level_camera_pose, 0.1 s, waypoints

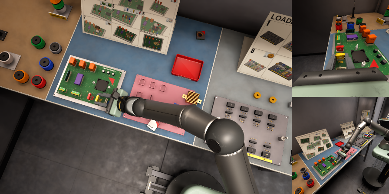R -199 1009 247, -85 45 27, 30 -1 96, 28. Base. Camera 1048, 0 97 25, 100 0 0
R450752312415545527530499596028 B500500500

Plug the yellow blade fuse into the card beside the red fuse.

R450753312416548526530500596038
